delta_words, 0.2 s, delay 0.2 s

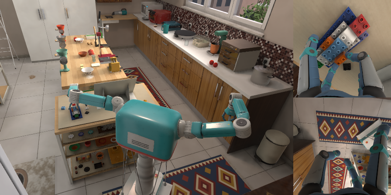R 658 967 1146, 0 100 1, -94 0 33, 18, tips 0 -15 123, 95 0 110, 0 16 123, -96 0 108. L -602 1128 1470, -1 100 -1, -43 0 90, 25, tips 0 18 122, 76 0 122, 0 -20 122, -76 0 122. Base. Camera 1202, 2 56 83, 100 -4 0

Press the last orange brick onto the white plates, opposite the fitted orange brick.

R right 0 open 1t500499499i502500498m500499499r500500500 L down 6 tipaway 0 close 15t500477487i500500500m500533479r500500500 B500500500
